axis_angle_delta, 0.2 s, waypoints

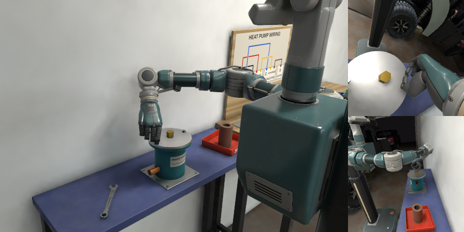R 510 -2 929, 0 0 -100, -82 57 0, 2, tips 18 34 105, 18 58 108, 6 43 72, -10 41 63, -21 39 58. Camera -198 606 1407, 66 -65 -38, -69 -72 2

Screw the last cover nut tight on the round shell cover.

position: 0.1 -0.1 0.1; rotation: 0.01 0.01 -1.00 5.0; gripper: 0.0; thumb: 0.1 0.8 -0.4; index: 0.2 -1.0 -0.5; middle: 0.0 0.0 -0.3; ring: 0.0 0.0 -0.3; little: 0.1 0.0 -0.2
